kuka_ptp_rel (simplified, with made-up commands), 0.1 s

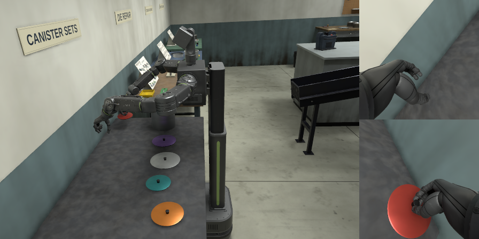R joints 88 50 -119 85 81 -22 14, 589 -247 107, 1 0 -100, 87 50 0, 8, tips 12 28 104, 21 49 105, 5 47 105, -8 34 52, -17 33 47. L joints 105 79 -108 104 84 -49 12, 526 375 272, 0 0 -100, -97 26 0, 44, tips 12 -11 104, 20 -68 105, 5 -68 105, -8 -34 55, -18 -33 50. Torso joints 778. Base. Camera 7 1642 908, 8 -91 -41, -100 -6 -5

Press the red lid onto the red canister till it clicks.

R: PTP_REL {A1 3.04, A2 0.87, A3 -0.20, A4 3.82, A5 -1.27, A6 -2.61, A7 3.09}
R: GRIP(0.0)
R: SET_ring({ring_x 0.0, ring_y 0.0, ring_z -1.2})
R: SET_little({little_x -0.5, little_y -0.4, little_z -1.4})
L: PTP_REL {A1 -0.42, A2 0.01, A3 0.46, A4 -0.05, A5 -0.02, A6 -0.07, A7 -0.05}
L: GRIP(44.7)
